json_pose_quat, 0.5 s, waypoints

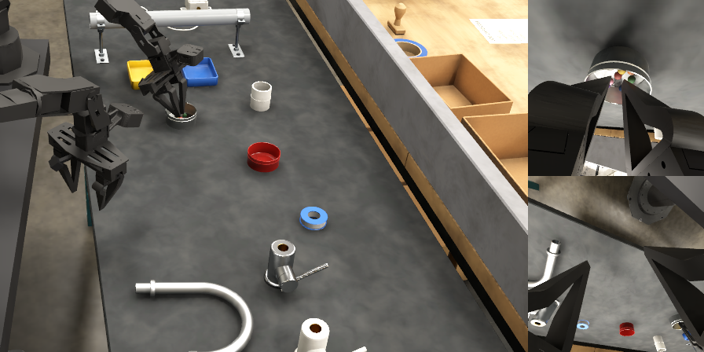R 314 -226 132, 1 1 -100, -70 71 0, 66. L 495 194 28, 40 -26 -88, 53 85 -1, 14. Camera 384 -1267 977, 17 78 -61, 99 -14 9
{"right": {"position": [0.314, -0.226, 0.132], "rotation": [0.005, -0.378, 0.926, 0.004], "gripper": 0.066}, "left": {"position": [0.495, 0.194, 0.028], "rotation": [0.235, 0.266, 0.932, -0.071], "gripper": 0.014}}

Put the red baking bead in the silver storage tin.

{"right": {"rotation": [0.004, -0.378, 0.926, 0.004]}, "left": {"position": [0.477, 0.205, 0.106], "rotation": [0.246, 0.265, 0.929, -0.075], "gripper": 0.066}}
